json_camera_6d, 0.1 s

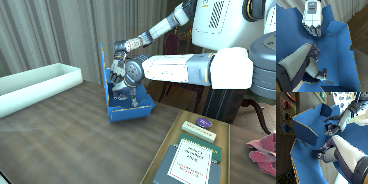R -122 -23 730, -43 85 30, 30 45 -84, 0, tips 16 38 124, 18 51 125, 7 45 63, -10 43 56, -22 42 51. L -45 45 625, 5 85 52, 70 34 -63, 36, tips 13 -11 113, 15 -80 111, 6 -44 74, -10 -40 66, -22 -39 60. Camera 1099, 2 -88 -47
{"right": {"position": [-0.122, -0.023, 0.730], "rotation": [0.852, 0.269, 0.449, 0.302, 0.446, -0.842], "gripper": 0.000, "thumb": [0.016, 0.038, 0.124], "index": [0.018, 0.051, 0.125], "middle": [0.007, 0.045, 0.063], "ring": [-0.010, 0.043, 0.056], "little": [-0.022, 0.042, 0.051]}, "left": {"position": [-0.045, 0.045, 0.625], "rotation": [0.714, -0.397, 0.577, 0.698, 0.339, -0.630], "gripper": 0.036, "thumb": [0.013, -0.011, 0.113], "index": [0.015, -0.080, 0.111], "middle": [0.006, -0.044, 0.074], "ring": [-0.010, -0.040, 0.066], "little": [-0.022, -0.039, 0.060]}}

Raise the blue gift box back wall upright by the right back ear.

{"right": {"position": [-0.124, -0.019, 0.733], "rotation": [0.854, 0.264, 0.448, 0.302, 0.449, -0.841], "gripper": 0.000, "thumb": [0.019, 0.052, 0.119], "index": [0.019, 0.037, 0.120], "middle": [0.007, 0.045, 0.063], "ring": [-0.010, 0.044, 0.055], "little": [-0.021, 0.042, 0.051]}, "left": {"position": [-0.032, 0.014, 0.595], "rotation": [0.743, -0.266, 0.614, 0.668, 0.334, -0.665], "gripper": 0.034, "thumb": [0.015, -0.014, 0.109], "index": [0.015, -0.080, 0.110], "middle": [0.006, -0.044, 0.074], "ring": [-0.010, -0.040, 0.066], "little": [-0.021, -0.039, 0.060]}}
